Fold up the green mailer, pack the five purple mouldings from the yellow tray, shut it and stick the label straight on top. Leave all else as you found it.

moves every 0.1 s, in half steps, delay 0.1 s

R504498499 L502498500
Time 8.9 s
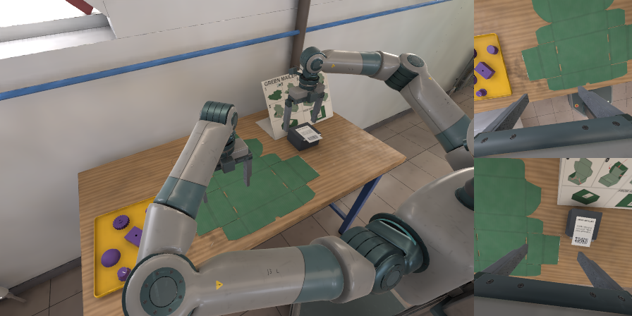C544 R562642443500600500591500541128e646588444 L487639358500600500591500541128e468593278

R502496500 L504494499
R502488500e496492501 L504488499e500490502
R502476498e496482501 L504476499e500478502
R504464497e496468501 L502464498e500464502
R504452497e496456501 L502452498e500454502
R504440499e496446499 L502440498e501444504
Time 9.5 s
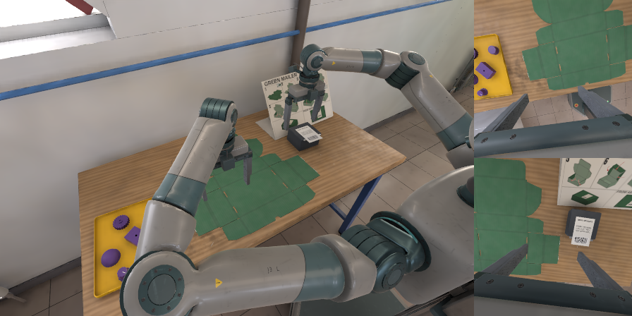C544 R562639443500600500591500541128e646585444 L487636358500600500591500541128e468591278

R502428500e495440497 L504428499e501436506
R502432500e495440497 L504430499e501436504
R502436500e496442499 L504434499e501440504
R504442499e496446501 L502440498e500442502
R504440499e496446501 L502440500e498442502
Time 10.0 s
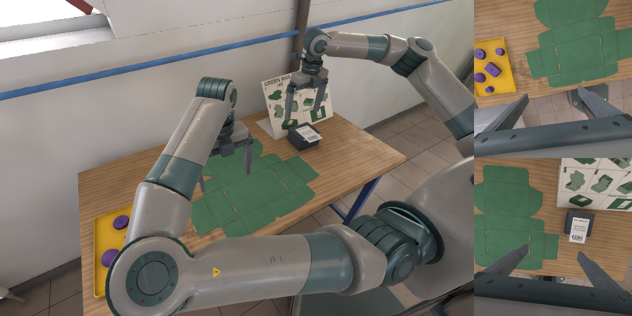C544 R562627443500600500591500541128e646573444 L487624358500600500591500541128e468579278

R504440497e496444501 L502440500e498440502
R504436497e496440499 L504434499e501438504
R504438499e496442499 L504438497e501440504
R504440499e496446499 L504440497e500442502
R502444500e496448501 L502444498e498444502
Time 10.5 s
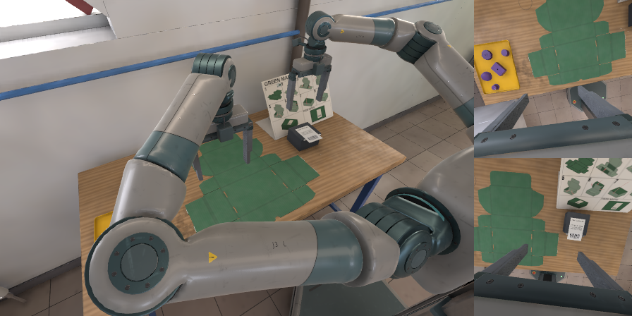C544 R562615443500600500591500541128e646562444 L487612358500600500591500541128e468568278

R502444500e496446501 L502444500e498442502
R502438500e496442501 L502438500e499440504
R504438497e496442501 L504436499e499438504
R504436497e496440499 L504434499e501436504
R504440497e496444499 L504438497e500440502
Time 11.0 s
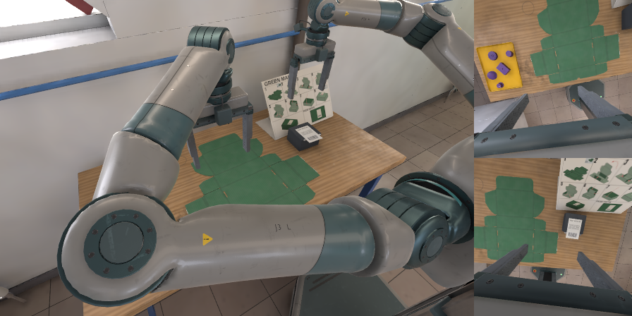C544 R562604443500600500591500541128e646550444 L487601358500600500591500541128e468556278

R504440499e496446499 L504440499e500442502
R504444499e496448501 L504444499e500446502
R502444500e496448501 L504444499e499444504
R504442499e496446501 L504442499e498442502
R504444497e496446501 L504444497e498442502
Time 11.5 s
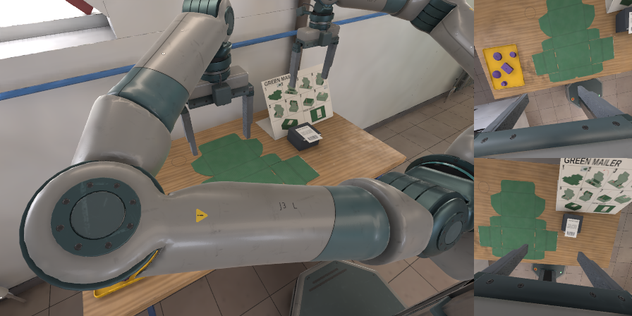C544 R562593443500600500591500541128e646539444 L487589358500600500591500541128e468545278

R504452497e496450503 L504452497e498446500
R504464497e496462503 L504462497e498458500
R502476500
hold
L502494500
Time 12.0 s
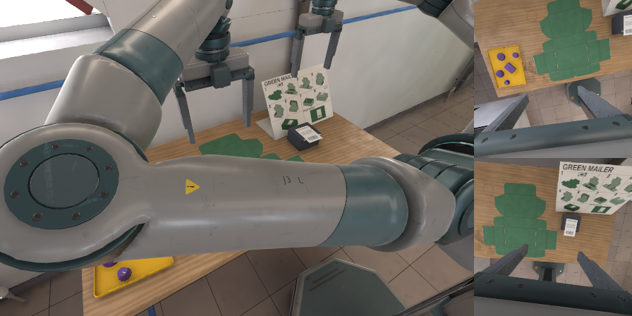C544 R562584443500600500591500541128e646530444 L487581358500600500591500541128e468536278

hold
R504496497
hold
hold
hold
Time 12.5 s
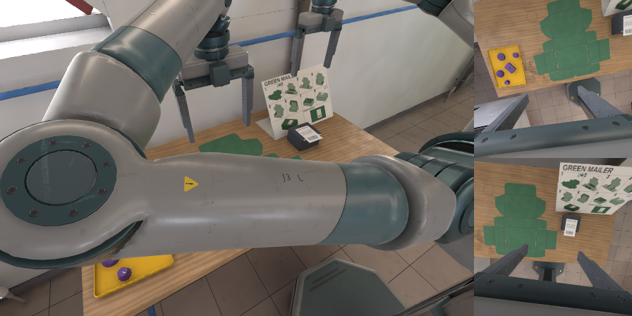C544 R562584443500600500591500541128e646529444 L487581358500600500591500541128e468535278

L504496499 B499503501
B497512502
B495524504
B492536506
B489546509
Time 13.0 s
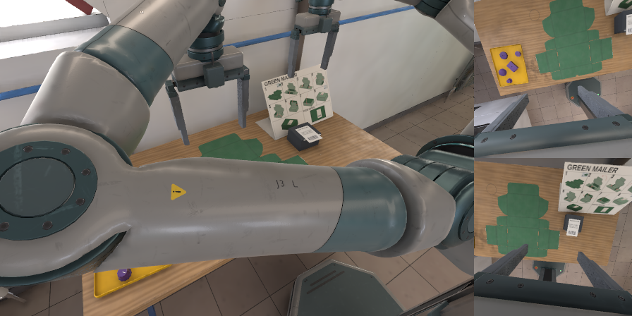C544 R557584440500600499591500541128e641529441 L483580354500600500591501542128e464535274

B487554510
B487559511
B486560511
B486559511
B487555510
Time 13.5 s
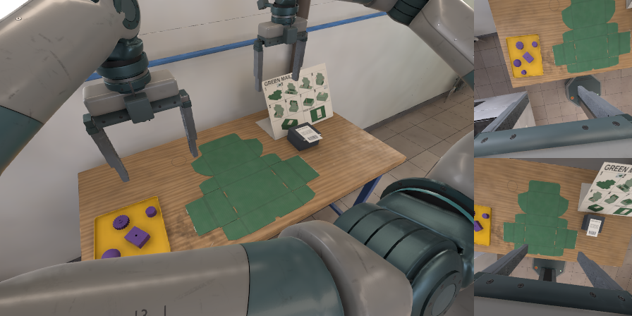C544 R526583417501600500589500545128e614529424 L456581329500600500589500545128e443535251

B489549509
B491540508
B493530506
B496518503
hold
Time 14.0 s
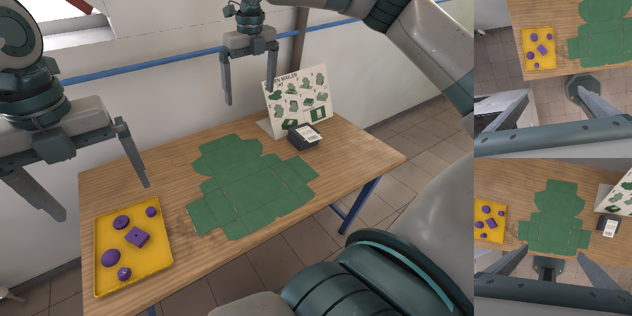C544 R506583401501600500588499547128e592529409 L438581310500600500588500547128e426535231

hold
hold
hold
hold
hold
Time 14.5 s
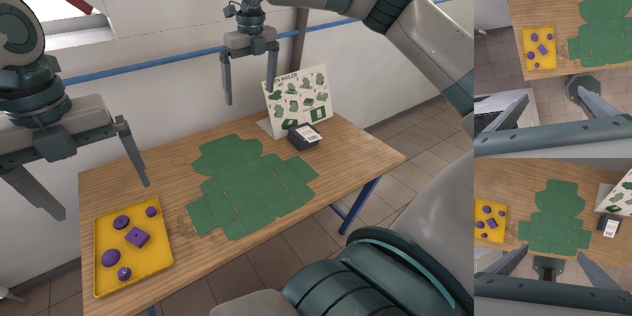C544 R507584402500600500588500547128e590529408 L439580311500600500588500547128e425535230

hold
hold
hold
hold
hold
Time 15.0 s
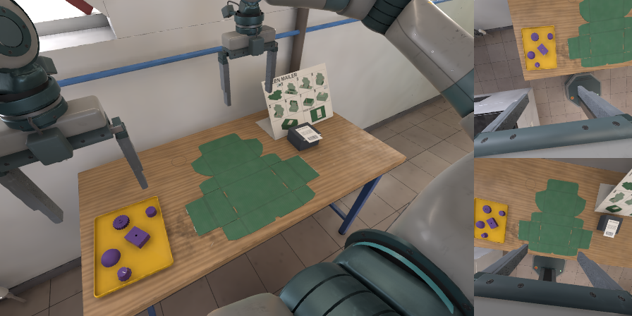C544 R506583401500600500588500547128e590529408 L438580310500600500588500547128e425535229

hold
hold
R528538509496518501462 L512532534500500500460
R555578520491538504500 L521568571500500500460
R579612530487554505500 L527600603500500498460
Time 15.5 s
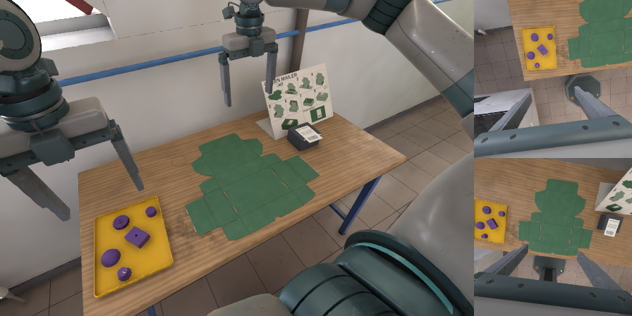C544 R507586401500600499590500544112e591530408 L438582312500600500588500547096e425535230

R586624535483560507500 L530610617502500498473e491472603
R587626533483560505500 L530614619e492476613
R585626529483560505500 L529616615e494482621
R584624527483560505500 L529616613e496492631
R585626529483560505500 L529616615504500497500e499502636
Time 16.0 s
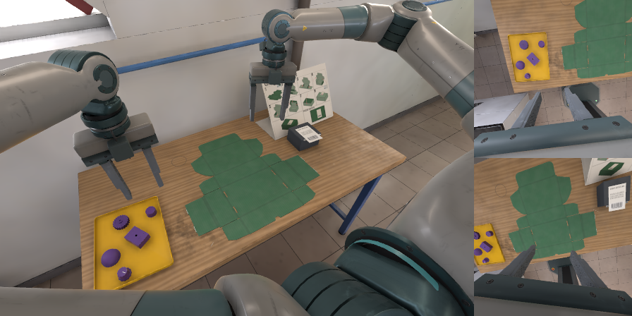C544 R523610408494599490600506505090e610544418 L443604335501600499588499547061e423529250

R583624531485560505500 L530614617
R583624531485560505500e604576511 L530612617504500497500e499544636
R581622532485560505500e603574505 L530612617506500499500e493578629
R583624531485560505500e602574500 L529614615e497590627
R581624532485560505500e601576494 L527616615506500499500e510580630
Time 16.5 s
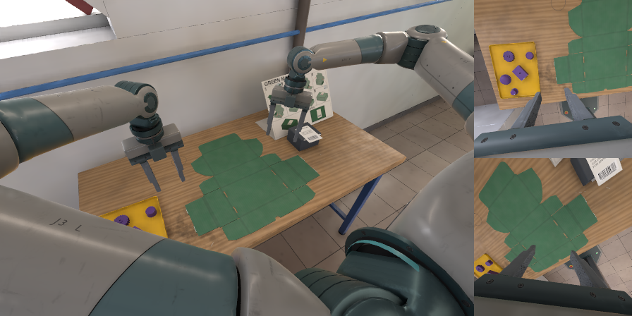C544 R539635415485597483593508464090e632559422 L448627357503600500588497547061e423533276

R581624534485560505500e597576488 L528616617504500497500e523570634
R584626535483560505500e594576483 L530616619e533568634
R584626535483560505500 L530616619504500497500e538576629
R584626535485562505500 L530616619e546580626
R580628534485560505500 L528616617506500499500e553584624
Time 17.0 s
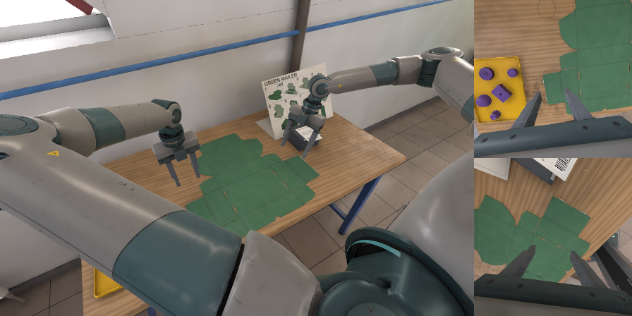C544 R555660422474595480570504429090e651574420 L453650380505600501588495547061e426547302

R564632527489548504500 L528616617
R546638518492534503500 L527618613
R526616509 L521628594504500499500
R513584504 L515636568e558612575
R502554500 L507608537e541588547
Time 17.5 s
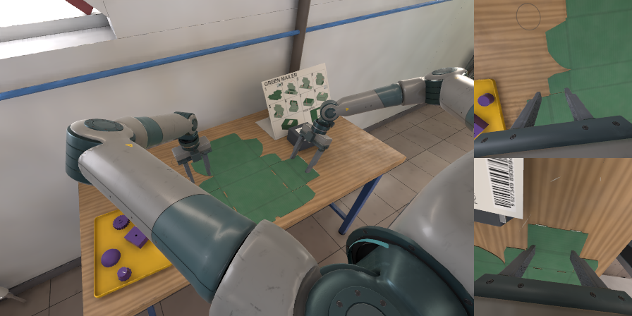C544 R565686427467593482548500412090e662587416 L459673402506600502588494547061e437565324

R499540496 Le525550528
R499532496 L499524504
hold
hold
R501532496
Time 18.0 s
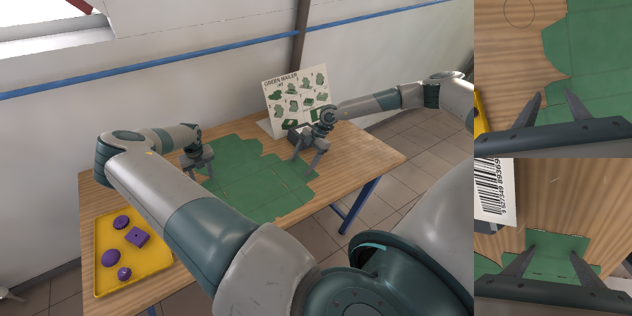C544 R565689427467593482548500412090e661591415 L459684405506600503588493547061e442575330

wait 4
L500498502
hold
hold
R501530496 L500516502
R503530493 L500532500500498498500
L502538502
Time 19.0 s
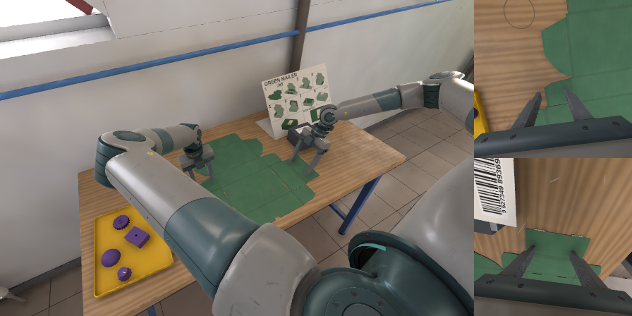C544 R565689427467593482548500412090e661591415 L459684405506600503588493547061e443576330

L504530501
L507516503
L509508502
L511502506
R503530493 L516502509
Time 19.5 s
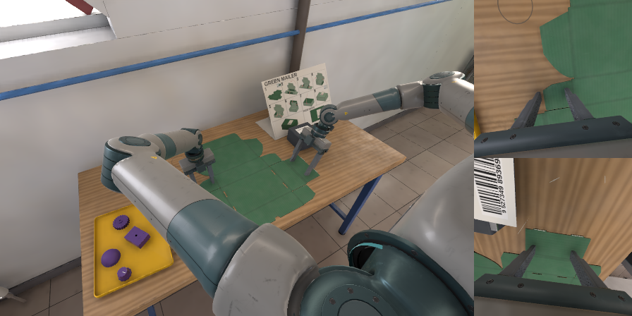C544 R565689427467593482548500412090e661591415 L460690406506600503588493548061e444579331

L518502509
hold
L509496504503502495500
L507488503506502491500
L509478502511500482500
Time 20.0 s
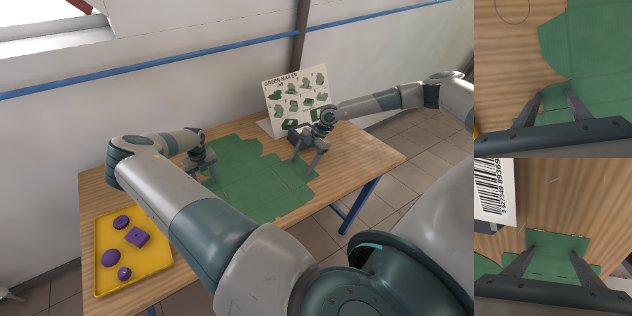C544 R565689427467593482548500412090e661591415 L461690406506600503588494548062e445580332

L509466504513500473500
L511456506518500466500
L516450507519500462500e457514443
L520446511521500460500e458520439
L525444512523500457500e463524444
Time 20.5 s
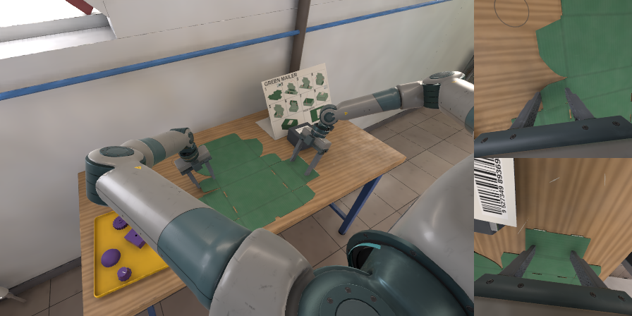C544 R565689427467593482548500412090e661591415 L461684407521597511585476546063e437580323

L529444515523500457500
L534448518523500459500
L529464515517500468500
hold
hold
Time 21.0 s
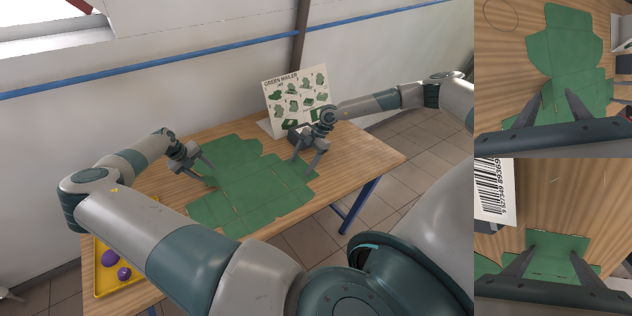C544 R565689427467593482548500412090e661591415 L465673408544586524576450541062e431584313

L513502506
hold
hold
hold
L495508497508500486500
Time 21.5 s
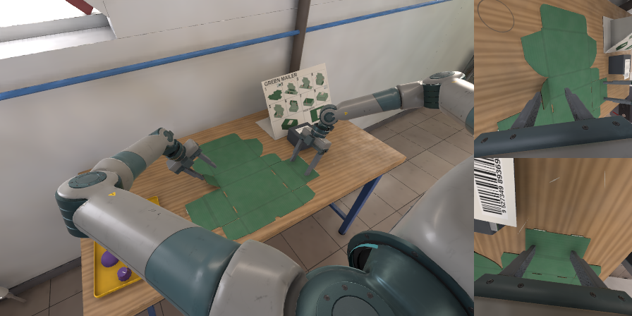C544 R565689427467593482548500412090e661591415 L465672409547585525574447540061e431585312

L477516488512500477500
L455538476517500470500
L439556468517500468469
L441564468517500468500
L455562476515500471500
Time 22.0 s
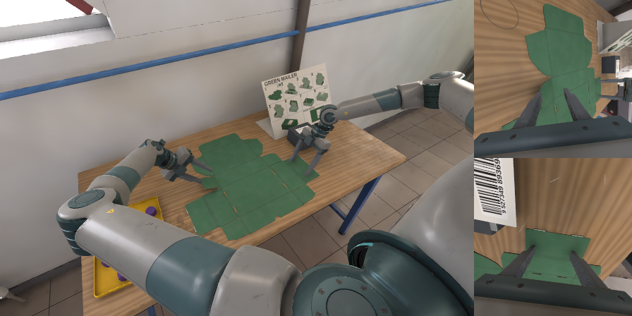C544 R565689427467593482548500412090e661591415 L460676406557576530567435536041e430595307

L477546486512500477500
L493528497510500486500
L511512506
L527504513e508504511
L540498521e507496515
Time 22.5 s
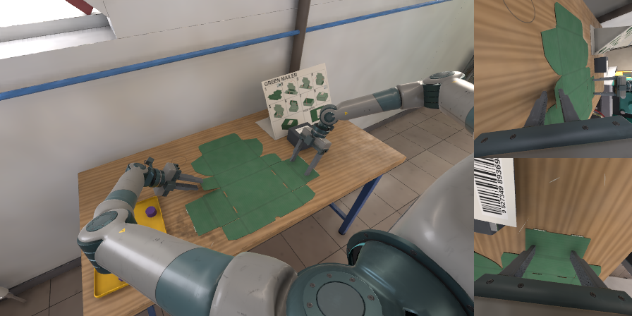C544 R565689427467593482548500412090e661591415 L455685403568564536557423530030e433607305

L547494526
L545494524
L540498521500498500488
L536506520
L534514518
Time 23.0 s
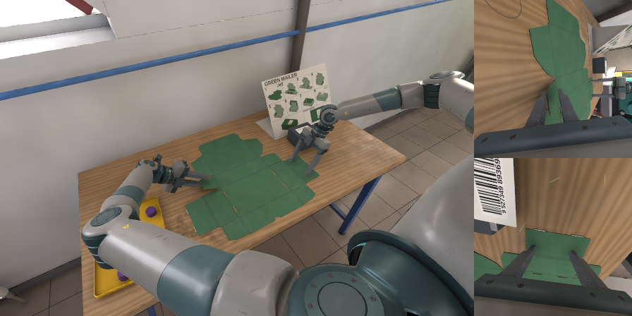C544 R565689427467593482548500412090e661591415 L463684407568564536557423530018e434607307

L525514514
hold
hold
hold
L502500500500500500482
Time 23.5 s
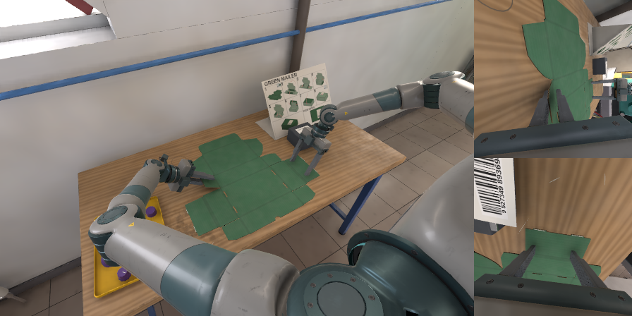C544 R565689427467593482548500412090e661591415 L467686410568564537556423530018e436608309

hold
hold
L500500500
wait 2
L503494495507510505500
L506486489516518511500
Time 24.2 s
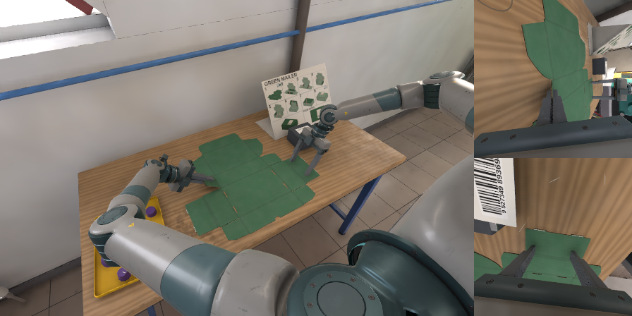C544 R565689427467593482548500412090e661591415 L467686410568564537556423530002e436608309

L507482484525526516500
L511482480530532517500
L510484478530534517500e489494486
L512486475530536517500e489494486
L512488475532538519500e491496485
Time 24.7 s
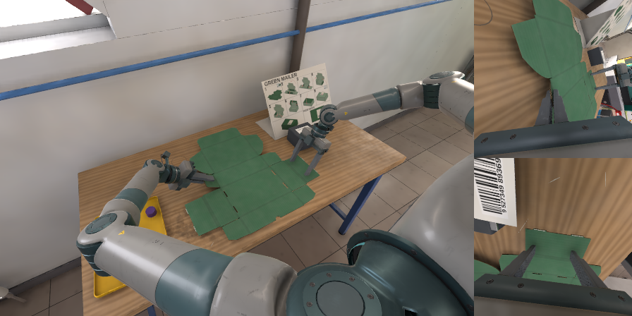C544 R565689427467593482549500413090e661591415 L468683407567564539566426509005e433608304

L511492473532538519500e493500485
L511494473534540520500
L509496474534540520500
L510498476537542522500
L510502476537542522500
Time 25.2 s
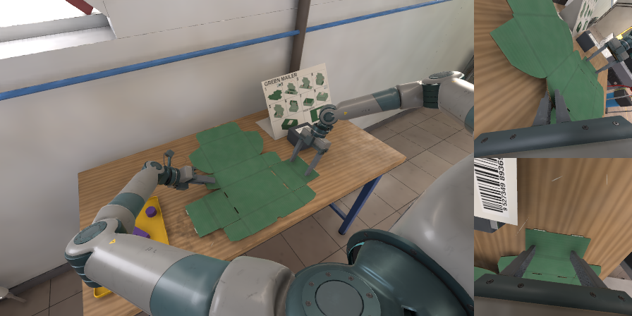C544 R565689426467593481550500413090e661591415 L469681404567564539574436477011e431607299

L508504476539544523500
L506504479541546525500
L505506481542548527500
L503508483544550527500e504510497
L502508487546550528500
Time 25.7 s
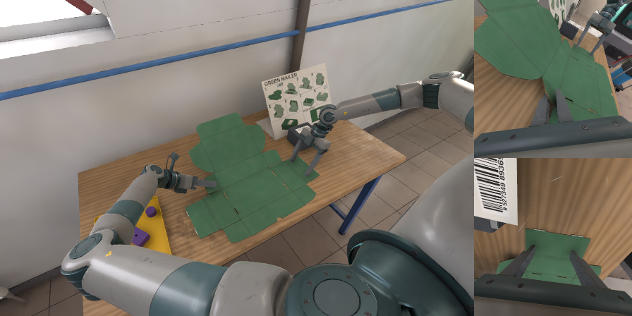C544 R565689426467592481550500413090e661591415 L470681400567563539571458444016e430610294

L500508490546552530500
L499506492549552532500
L499504496551550533500
L503506493556536537500
L509506492560520540500e481508432
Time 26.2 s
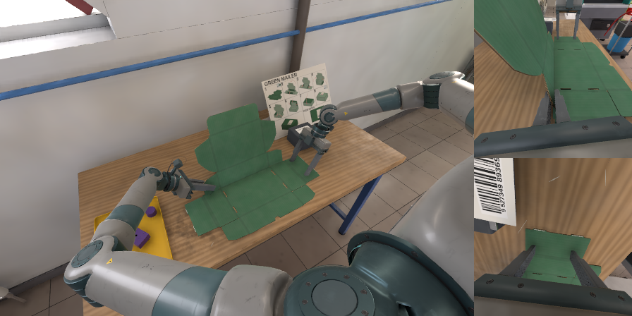C544 R565689427467592482548500412090e661591415 L469682398569562537553493415006e431613293

L512504490564508541500
L514504485566504541500
L516506485566502541500
L516506485566502539500
L516508487566500539500
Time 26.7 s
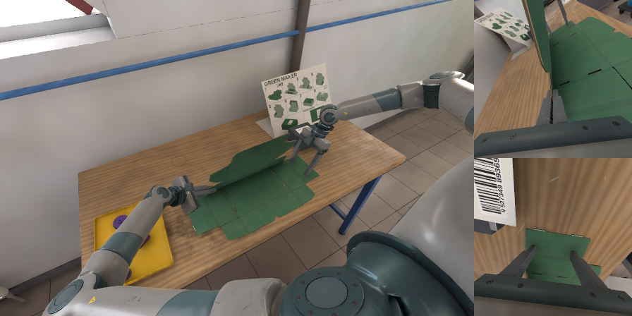C544 R565689427467593482548500412090e661591415 L471684395555557561544543421003e428617276

L514510487564500537500
L513508492545500526500
L509504496523500514500
L507498505489500494500e488478523
L504492511460500479500
